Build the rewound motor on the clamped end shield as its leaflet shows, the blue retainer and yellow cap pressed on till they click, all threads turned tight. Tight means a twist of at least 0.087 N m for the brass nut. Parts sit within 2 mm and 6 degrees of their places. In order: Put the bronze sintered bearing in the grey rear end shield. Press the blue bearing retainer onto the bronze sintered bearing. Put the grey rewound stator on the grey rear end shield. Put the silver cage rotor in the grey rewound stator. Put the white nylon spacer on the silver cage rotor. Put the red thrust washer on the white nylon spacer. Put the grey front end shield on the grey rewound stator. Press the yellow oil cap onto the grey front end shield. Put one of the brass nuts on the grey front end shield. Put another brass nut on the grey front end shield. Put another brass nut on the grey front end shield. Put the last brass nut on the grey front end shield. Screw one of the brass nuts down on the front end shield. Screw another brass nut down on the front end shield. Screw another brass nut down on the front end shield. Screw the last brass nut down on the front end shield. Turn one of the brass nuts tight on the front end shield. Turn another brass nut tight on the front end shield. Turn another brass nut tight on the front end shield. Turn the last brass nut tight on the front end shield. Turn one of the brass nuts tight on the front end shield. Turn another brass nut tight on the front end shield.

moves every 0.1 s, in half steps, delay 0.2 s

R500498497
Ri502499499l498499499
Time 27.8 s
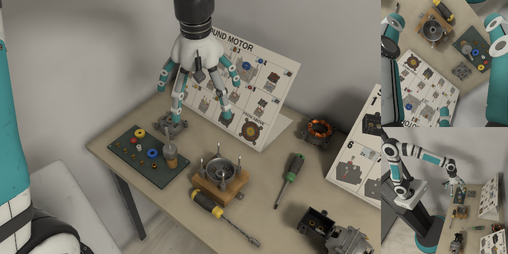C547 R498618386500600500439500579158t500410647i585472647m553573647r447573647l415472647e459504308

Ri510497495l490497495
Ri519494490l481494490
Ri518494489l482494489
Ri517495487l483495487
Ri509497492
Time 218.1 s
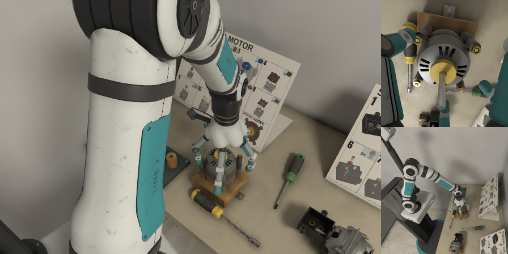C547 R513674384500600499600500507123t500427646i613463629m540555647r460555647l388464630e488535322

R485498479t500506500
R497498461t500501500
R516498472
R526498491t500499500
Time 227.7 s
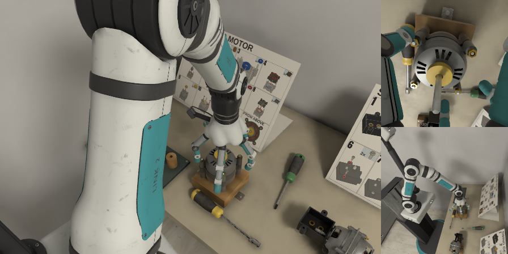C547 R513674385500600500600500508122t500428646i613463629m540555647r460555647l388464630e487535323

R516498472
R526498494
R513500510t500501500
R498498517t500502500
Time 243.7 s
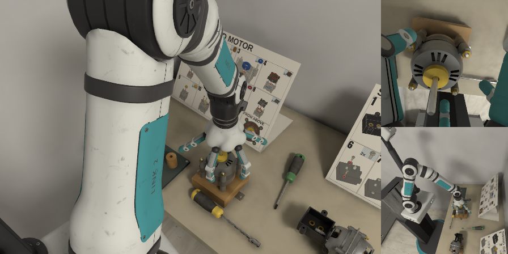C547 R513674382500600500506500400120t500431647i613463629m540555647r460555647l388464630e487533320

R474498480t500499500
R496498470
R513498484t500498500
R518498500
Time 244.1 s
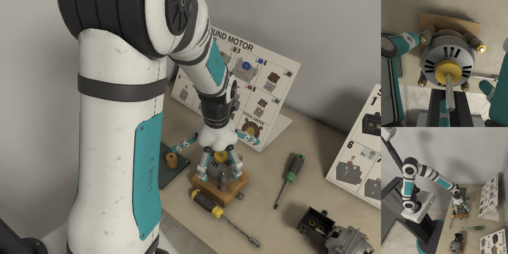C547 R508674381500600500506500400119t500433647i613463629m540555647r460555647l388464630e485533320

R523498502
R523498497t500504500
R519500505t500507500
R508500516t500509500
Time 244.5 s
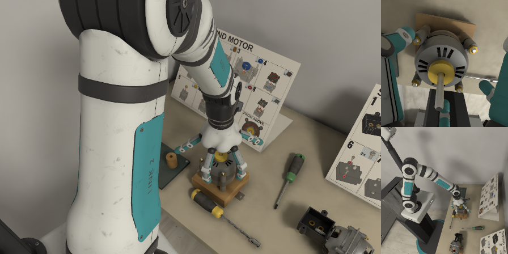C547 R511674381500600501507501400124t500426646i613463629m540555647r460555647l388464630e486533320

R483498514t500508500
R464498501t500503500
R475498482t500499501
R497498471
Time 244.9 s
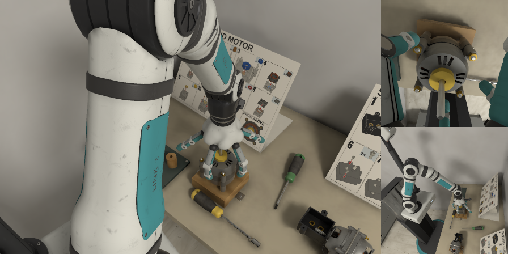C547 R510674384500600500506500400118t500434646i613463629m540555647r460555647l388464630e487534321

R512498483t500498500
R517498499
R520498499t500505500
R521500494
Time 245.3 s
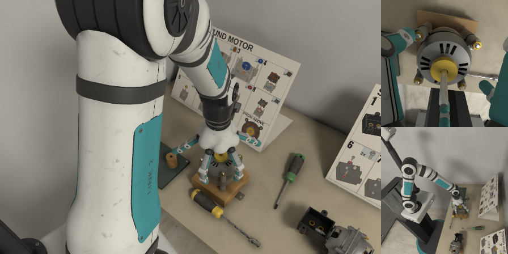C547 R509674381500600501507501400123t500427646i613463629m540555647r460555647l388464630e485533319

R517500505t500509501
R507498518t500511501
R483498514
R466498499t500504500
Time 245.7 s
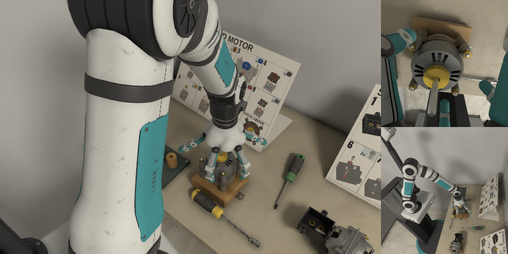C547 R513674382500600501506500400120t500431647i613463629m540555647r460555647l388464630e487533320

R476498481
R497498471
R512498483t500501500
R519498498t500502500
